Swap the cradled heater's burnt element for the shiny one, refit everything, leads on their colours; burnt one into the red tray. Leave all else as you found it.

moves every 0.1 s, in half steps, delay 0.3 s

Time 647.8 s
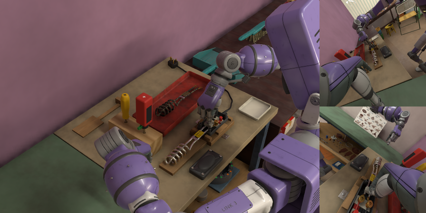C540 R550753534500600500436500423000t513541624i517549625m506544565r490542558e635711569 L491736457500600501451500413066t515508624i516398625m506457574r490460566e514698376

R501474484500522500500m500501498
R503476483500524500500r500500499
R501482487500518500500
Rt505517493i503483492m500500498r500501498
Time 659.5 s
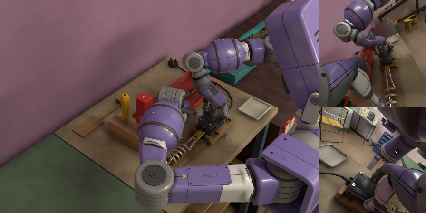C540 R555752539499600501577501437054t515509624i524578625m507579625r490543556e604695559 L522738509500600501475501403066t515508624i516398625m506457574r490460566e501698413

R498500504
R497500502
R497502499
R496502498
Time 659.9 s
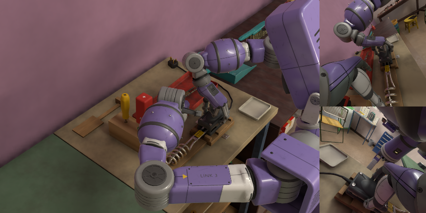C540 R555752540499600501577501437054t515509624i524579625m507579625r490544555e604695559 L522738509500600501475501403066t515508624i516398625m506457574r490460566e501698413

R499502498
R502500499
R503500501
hold
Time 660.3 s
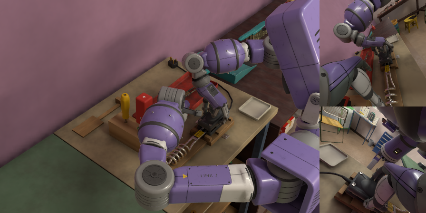C540 R555753539500600501577501437054t516509624i524579625m507579625r490544555e604695559 L523738509500600501475501403066t515508624i516398625m506457574r490460566e501698413

R501502502
R498502501
R498502501
hold
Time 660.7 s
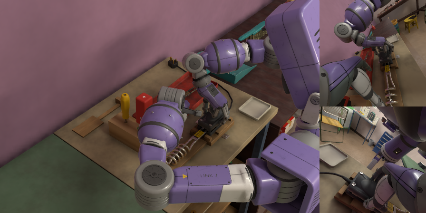C540 R555753539499600501577501437054t516509624i524579625m507579625r490544555e604695559 L522738509500600501475501403066t515508624i516398625m506457574r490460566e501698413

hold
Rt501517498i500491499m499491498
Rt500506500i500497500m500497500
R500502500t500499500i500501500m500501500
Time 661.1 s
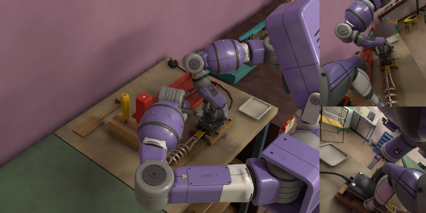C540 R555753540499600501577501437054t516509624i524579625m507579625r490544555e604695559 L522738509500600501475501403066t515508624i516398625m506457574r490460566e501698413

Rt500499500i500501500m500501500
Rt500498500i500502500m500502500
Rt500498500i500502500m500502500
Rt500495500i500507500m500507500r500499502
Rt500495500i500509500m500509500r500499505
